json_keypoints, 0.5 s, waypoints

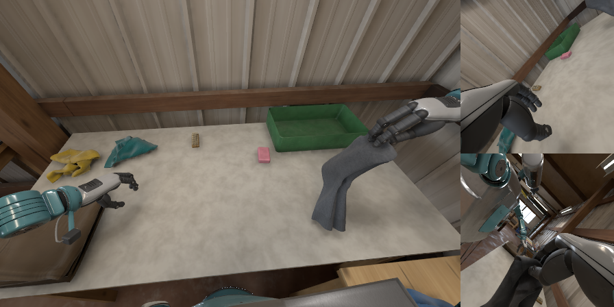R 354 -375 361, 4 57 -82, 6 82 57, 0, tips 17 42 122, 22 58 126, 4 56 125. L 435 264 143, 21 -15 -97, -79 56 -26, 41, tips 15 -19 125, 21 -74 125, 4 -74 125. Base. Head -8 48. Camera 123 -11 633, 66 -9 -74, -14 -99 0
{"right": {"points": [349.4, -442.9, 459.5, 353.8, -383.0, 355.1, 354.9, -366.6, 366.5], "thumb": [16.7, 42.4, 122.2], "index": [22.4, 57.5, 125.5], "middle": [4.3, 55.8, 125.2]}, "left": {"points": [409.7, 282.1, 258.6, 411.0, 281.3, 134.9, 458.7, 247.4, 150.4], "thumb": [15.0, -18.8, 124.7], "index": [21.3, -74.4, 125.2], "middle": [4.1, -74.2, 125.3]}, "base": [0.0, 0.0, 0.000], "head": [-0.140, 0.837]}

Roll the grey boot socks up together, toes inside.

{"right": {"points": [353.8, -395.9, 412.6, 357.9, -336.4, 308.0, 359.0, -319.9, 319.3], "thumb": [19.5, 71.9, 106.2], "index": [19.1, 32.7, 113.1], "middle": [4.4, 44.2, 119.2]}, "left": {"points": [409.8, 282.3, 258.6, 411.3, 281.5, 134.9, 458.7, 247.7, 150.3], "thumb": [14.9, -18.8, 124.7], "index": [21.5, -74.2, 125.3]}, "head": [-0.142, 0.837]}
